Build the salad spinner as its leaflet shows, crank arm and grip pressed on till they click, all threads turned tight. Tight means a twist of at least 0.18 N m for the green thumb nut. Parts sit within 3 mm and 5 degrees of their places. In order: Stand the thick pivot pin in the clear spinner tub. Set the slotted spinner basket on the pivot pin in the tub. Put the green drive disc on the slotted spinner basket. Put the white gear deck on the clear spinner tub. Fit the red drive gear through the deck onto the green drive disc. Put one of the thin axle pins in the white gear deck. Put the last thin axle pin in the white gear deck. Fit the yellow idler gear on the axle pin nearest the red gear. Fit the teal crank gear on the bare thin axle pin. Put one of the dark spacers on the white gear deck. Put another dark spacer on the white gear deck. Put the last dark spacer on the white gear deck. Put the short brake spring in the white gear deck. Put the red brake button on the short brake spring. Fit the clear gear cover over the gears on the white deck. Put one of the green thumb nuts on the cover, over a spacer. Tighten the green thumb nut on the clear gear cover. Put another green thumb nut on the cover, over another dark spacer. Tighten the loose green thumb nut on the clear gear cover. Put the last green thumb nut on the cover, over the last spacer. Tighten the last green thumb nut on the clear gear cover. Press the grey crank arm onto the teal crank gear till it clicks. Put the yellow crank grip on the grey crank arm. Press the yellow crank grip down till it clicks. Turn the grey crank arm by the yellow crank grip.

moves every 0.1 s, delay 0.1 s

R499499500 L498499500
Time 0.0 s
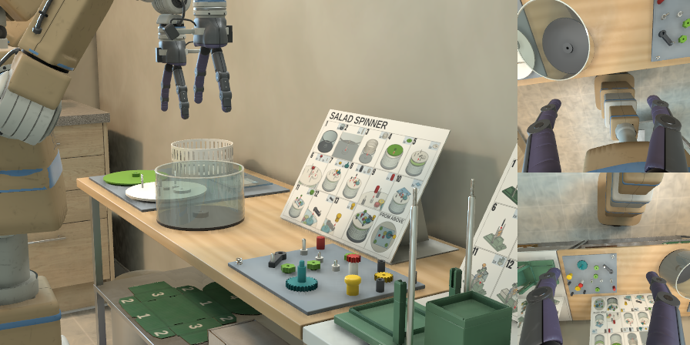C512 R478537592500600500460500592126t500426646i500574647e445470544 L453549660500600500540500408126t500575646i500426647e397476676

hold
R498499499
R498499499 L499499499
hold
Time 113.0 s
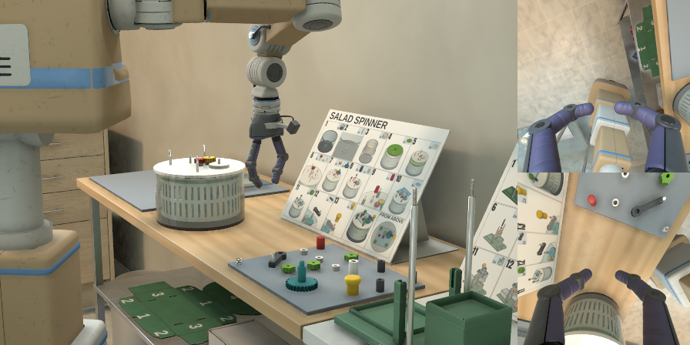C512 R506589645500600502425501434034t500474646i500525647e527494602 L352561716498600499597502523026t500522630i500479630e321475675

R519512437499522500500
R517512437499522500500
R515512435499522500500e491501438
R512513434500522500500e484502438
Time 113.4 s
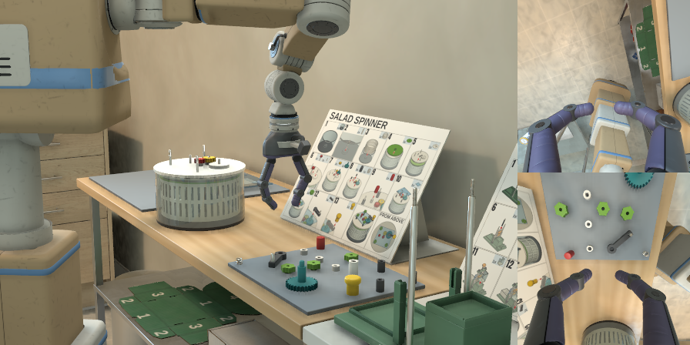C512 R514595619500600500408500462034t500474646i500525647e526495575 L352561716498600499597502523026t500522630i500479630e321475675

R509514434500522500500e480499441
R508514434499522500500e476498447
R506514435499522500500
R504513442500520500500
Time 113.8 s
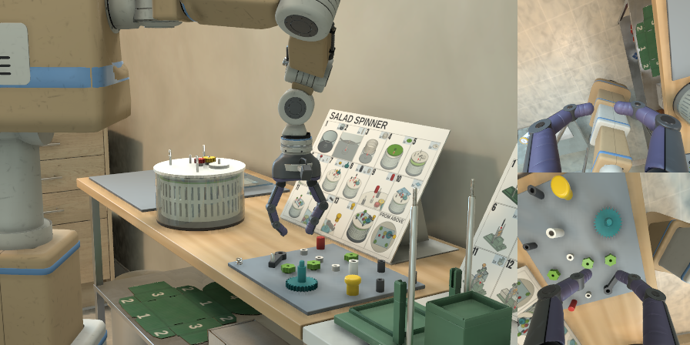C512 R517601591500600500400500494034t500474646i500525647e516494551 L351561716498600499597502523026t500522630i500479630e321475675

R503509456500515500500
R502505473500509500500
R500501488
R499499497
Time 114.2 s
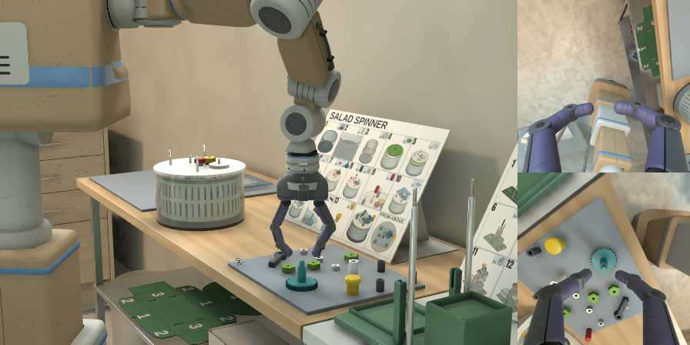C512 R518604579500600500400500509034t500474646i500525647e510493543 L351561716498600499597502523026t500522630i500479630e321475675

hold
hold
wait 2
R499499500
hold
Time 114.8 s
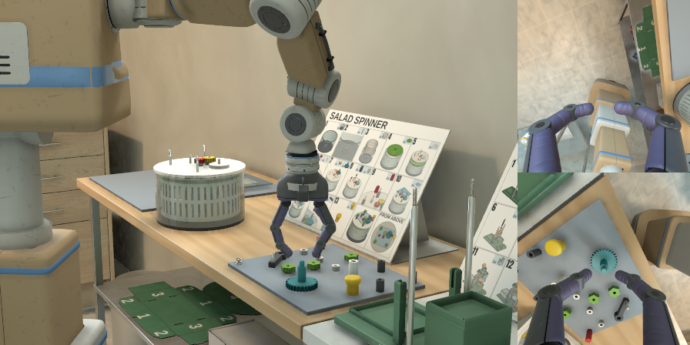C512 R518604579500600500400500508034t500474646i500525647e510493543 L351561716498600499597502523026t500522630i500479630e321475675

hold
hold
R499510499e501511502
R499521499e502519504
R499522500
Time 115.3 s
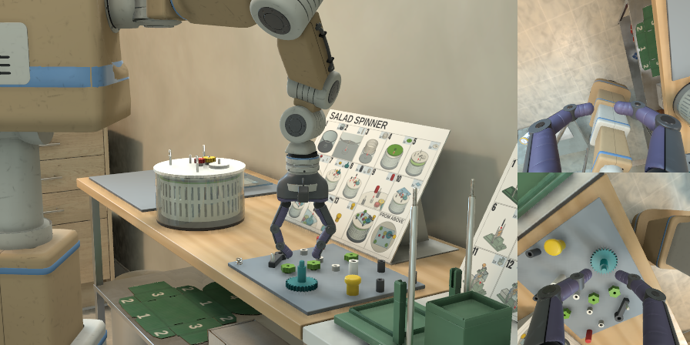C512 R518608579500600500400500508034t500474646i500525647e510497543 L351561716498600499597502523026t500522630i500479630e321476675

R499515500
R499507499
hold
hold
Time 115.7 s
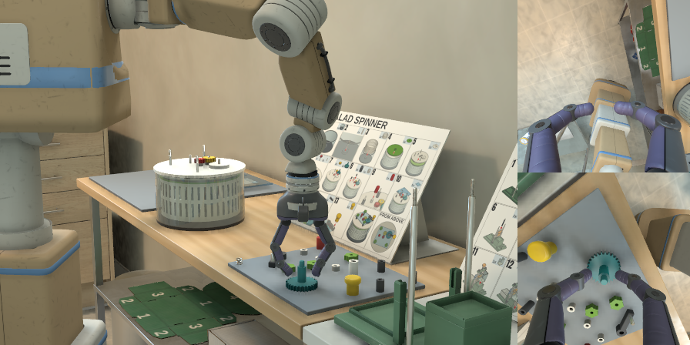C512 R518614579500600500400500508034t500474646i500525647e511500545 L352561716498600499597502523026t500522630i500479630e321475675

Rt500506500i500495500
hold
Rt500506500i500495500
Rt500506500i500495500
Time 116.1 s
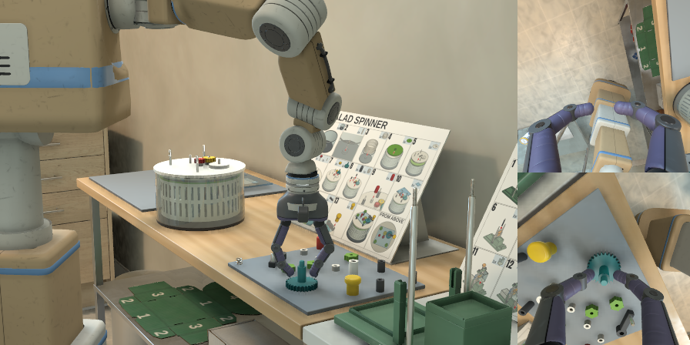C512 R518613579500600500400500508024t500480646i500521647e511500545 L351561716498600499597502523026t500522630i500479630e321475675

Rt500506500i500495500
Rt500506500i500495500
Rt500506500i500495500
Rt500506500i500495500
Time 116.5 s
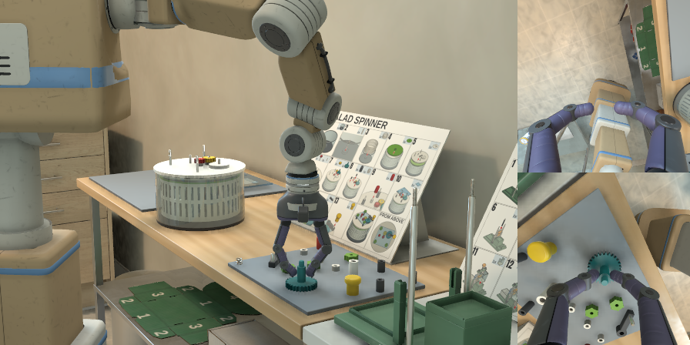C512 R518613579500600500400500508013t500486647i500516647e511500545 L351561716498600499597502523026t500522630i500479630e321475675

Rt500505498i500493498
Rt500512494i500481492
Rt500519489i500471484
Rt500520489i500469483
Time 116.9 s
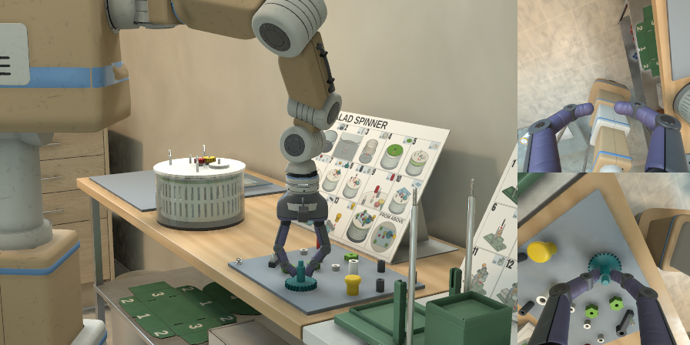C512 R518613579500600500400500508010t500488646i500515647e511500545 L351561716498600499597502523026t500522630i500479630e321475675

R499498500t500521489i500468482
R499491500t500520490i500468483
R499483499
R499481498
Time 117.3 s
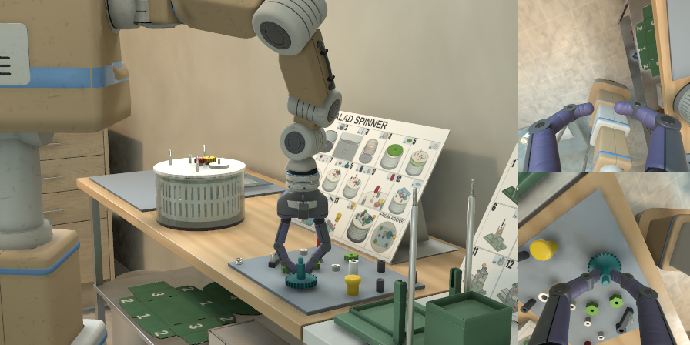C512 R518610579500600500400500508009t500489645i500515646e510498544 L352561716498600499597502523026t500522630i500479630e321475675

R499483499
R499489499
hold
hold
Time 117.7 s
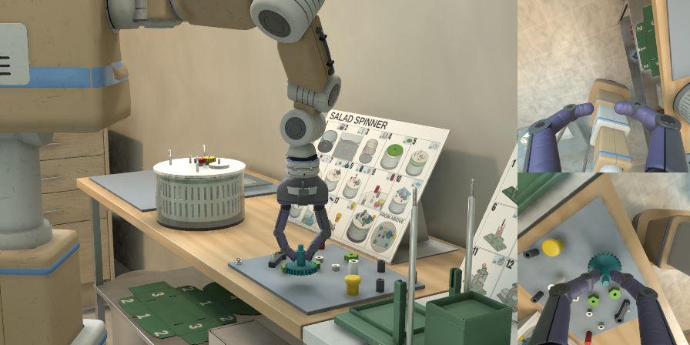C512 R518606579500600500400500508009t500489645i500515646e510495543 L351561716498600499597502523026t500522630i500479630e321475675

R498494515500496500500
R496488532500490500500
R495484548500485499500e524501534
R494481559500482500500e527503544
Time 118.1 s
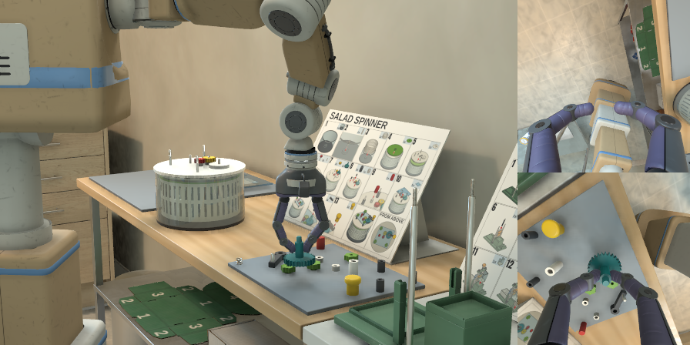C512 R517602591500600500400500496009t500489645i500515646e516494551 L351561716498600499597502523026t500522630i500479630e321475675

R492479564500481500500e527503555
R490479563499481500500e524503561
R487481561499481500500
R486480562500481500500
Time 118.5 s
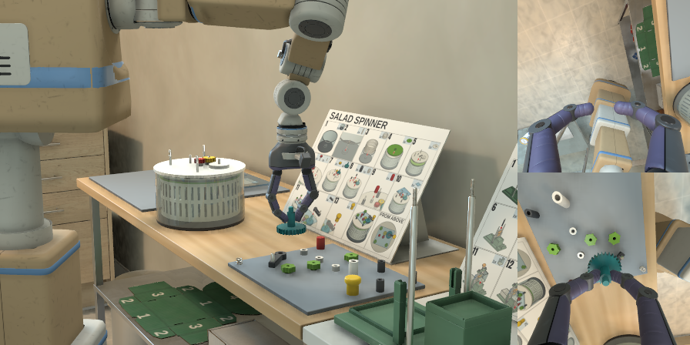C512 R514595618500600499405500469009t500489645i500515646e526496575 L352561716498600499597502523026t500522630i500479630e321475675

R483480562500481501500
R481481561500481501500
R478481562500480500500
R476481559500481500500
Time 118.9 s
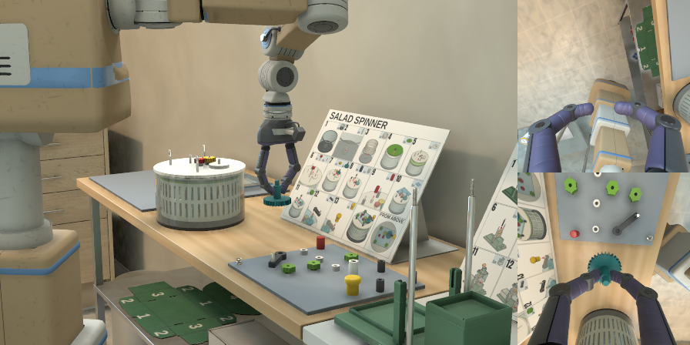C512 R507587644500600498418499443009t500489645i500515646e527493602 L352561716498600499597502523026t500522630i500479630e321475675

R474481559500481500500e482487563
R472481558500480500500
R469481557500480500500
R467482555500481501500e466484555
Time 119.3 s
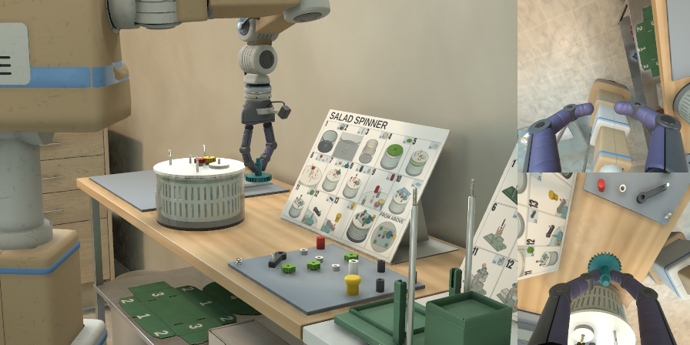C512 R496580669500600498437498422009t500489645i500515646e518489627 L351561716498600499597502523026t500522630i500479630e321475675

R465482555501481501500e460483552
R464481554501480500500e454486549
R464484548500481500500e451492544
R467487542501484500500
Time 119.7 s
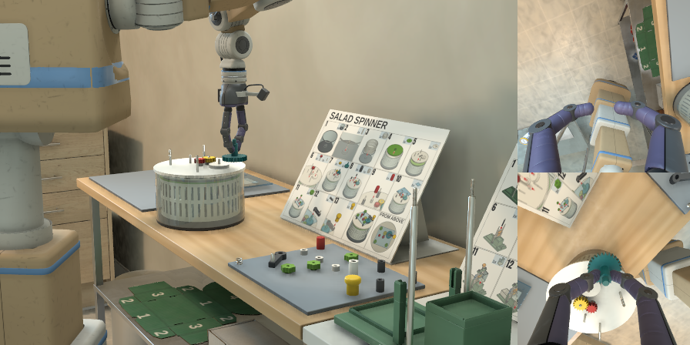C512 R481573692500600497461497408009t500489645i500515646e500482647 L351561716498600499597502523026t500522630i500479630e321475675

R476498529501489500500
R487509514501494500500
R496510503
hold
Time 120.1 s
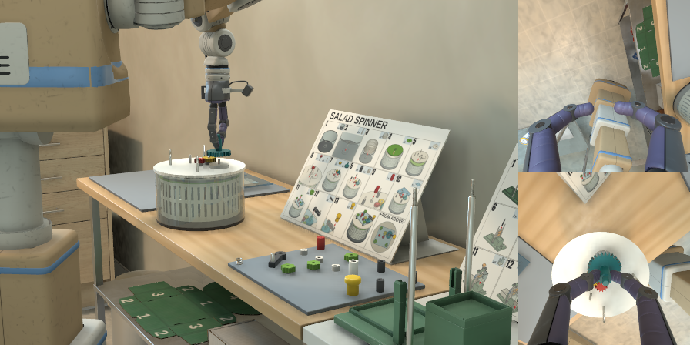C512 R475575700500600498471498404009t500489645i500515646e490484654 L351561716498600499597502523026t500522630i500479630e321475675

hold
R499498498
hold
hold
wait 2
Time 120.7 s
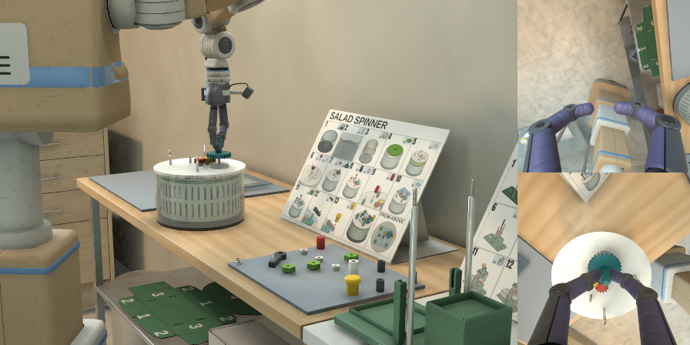C512 R475575700500600498471498404009t500489645i500515646e490484654 L351561716498600499597502523026t500522630i500479630e321475675

R499498497
hold
R499498498
hold
R499500499
R499502499499500500500
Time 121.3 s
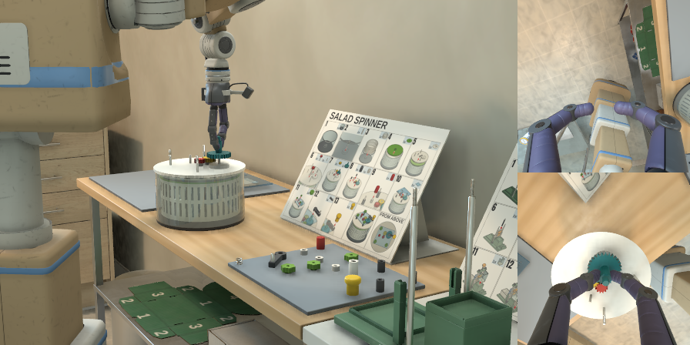C512 R475575700500600498471498404009t500489645i500515646e491484654 L351561716498600499597502523026t500522630i500479630e321475675

R499504498
R499505498
R499505498
R499506499
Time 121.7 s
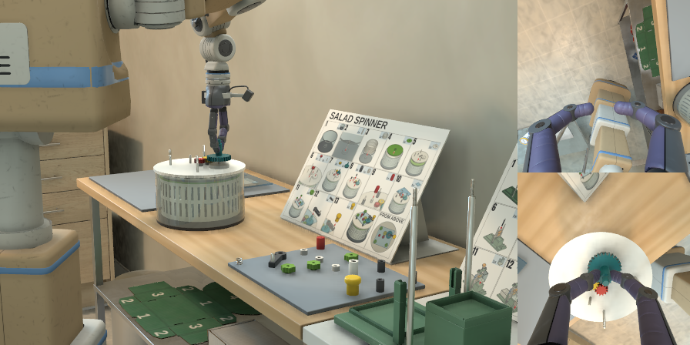C512 R475578700500600497471497404009t500489645i500515646e490486654 L351561716498600499597502523026t500522630i500479630e321475675

R499504498
R499501498
hold
hold
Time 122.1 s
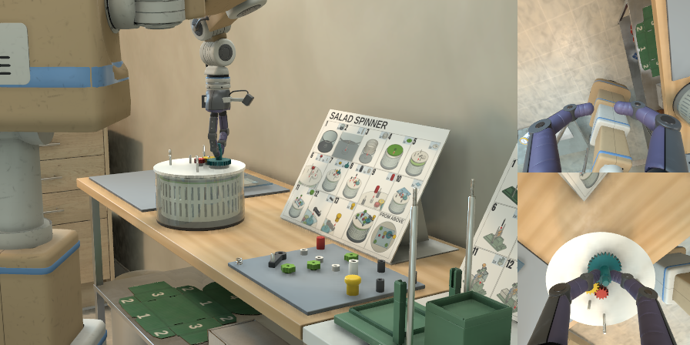C512 R475580700500600497471497404009t500489645i500515646e489487655 L352561716498600499597502523026t500522630i500479630e321475675

Rt500515493i500475487
Rt500505498i500491497
Rt500499500i500501500
Rt500497500i500503500
Rt500495500i500505500
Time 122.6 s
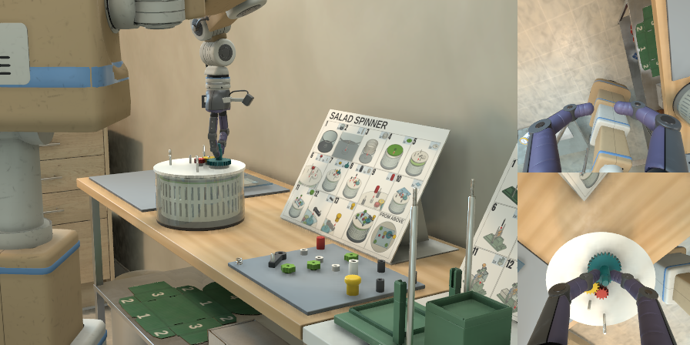C512 R475580700500600497471497404013t500487646i500516647e489487655 L351561716498600499597502523026t500522630i500479630e321475675

Rt500489500i500509500
Ri500507500
Rt500494500i500503500
R499496498
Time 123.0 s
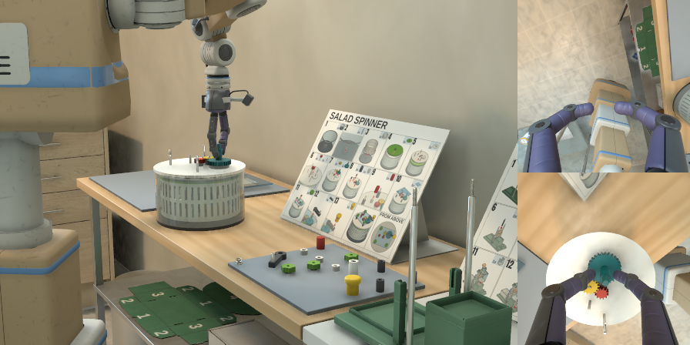C512 R475580700500600497471497404030t500477646i500524647e489487655 L351561716498600499597502523026t500522630i500479630e321475675

R499483498
R501471496500501500500
R514475485500506500500
R531489472500511499500
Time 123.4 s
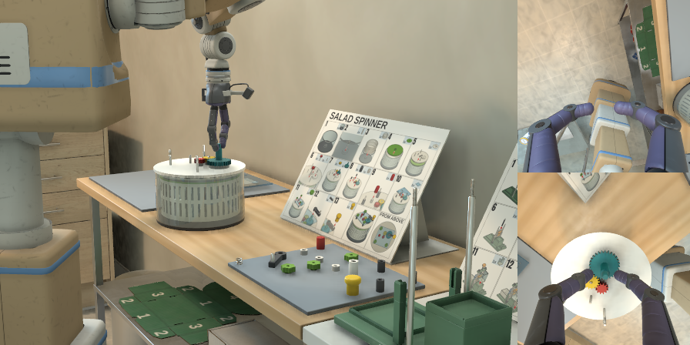C512 R476572700500600497470497405030t500476646i500523647e493482652 L351561716498600499597502523026t500522630i500479630e321475675

R545503462500516499500
R551510457500518500500
R552514453500520500500
R550516452500520499500
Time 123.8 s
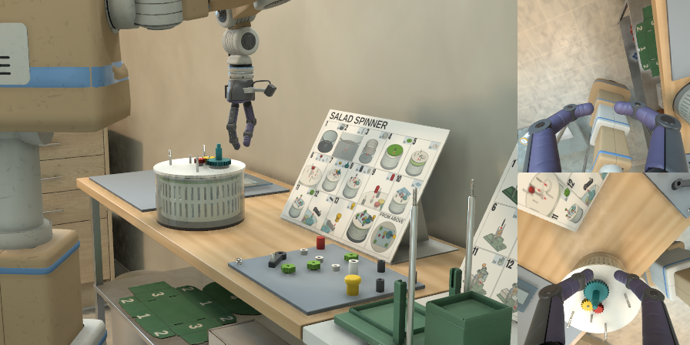C512 R495574684500600498449498414030t500476646i500523647e512485635 L352561716498600499597502523026t500522630i500479630e321475675

R547517451500520499500e530509455
R546517450500519499500
R545517449500519500500
R544517447500520500500
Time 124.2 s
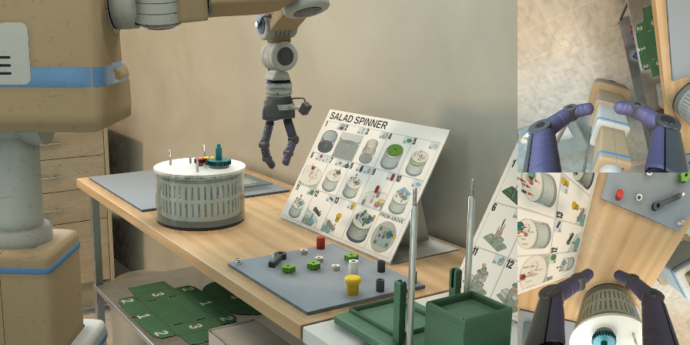C512 R515582664500600498426499432030t500476646i500523647e524489614 L352561716498600499597502523026t500522630i500479630e321475675

R543517445501520499500
R540517445501519499500
R539517444500519499500
R537517443500519499500
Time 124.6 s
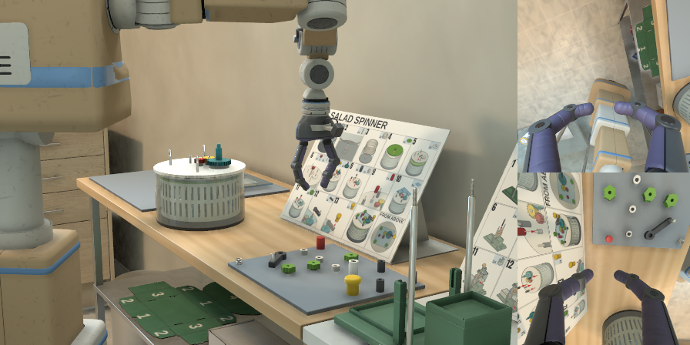C512 R533590641499600499410499456030t500476646i500523647e527494592 L352561716498600499597502523026t500522630i500479630e321475675

R535517442500519499500
R534517441500520499500
R533518440500520499500
R530517441501519499500
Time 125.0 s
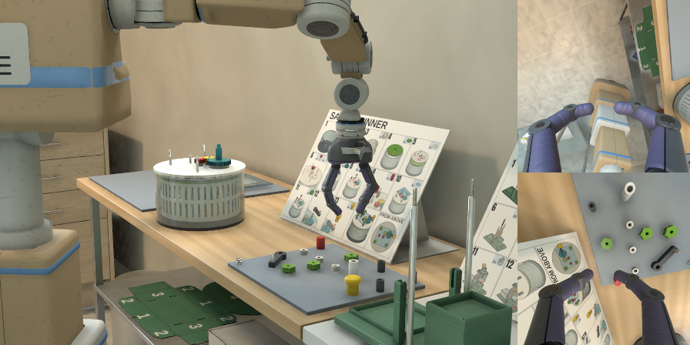C512 R549598617500600499401500484030t500476646i500523647e526495578 L352561716498600499597502523026t500522630i500479630e321475675

R523513453501515499500
R516508466500511499500e500497498
R509503482
R502500494500502500500
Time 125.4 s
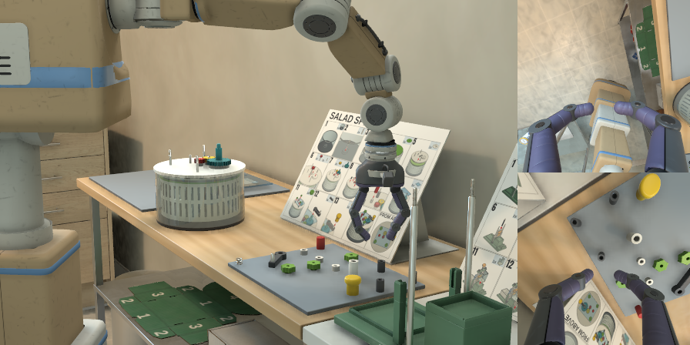C512 R558604599500600499400500504030t500476646i500523647e526495575 L352561716498600499597502523026t500522630i500479630e321475675

R499498500
hold
hold
hold
R498498500
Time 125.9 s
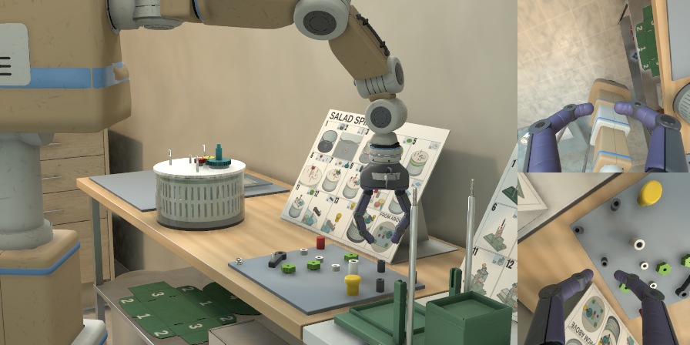C512 R558604598500600500400500504030t500476646i500523647e526495575 L352561716498600499597502523026t500522630i500479630e321475675

hold
hold
hold
R499514500
R499528500
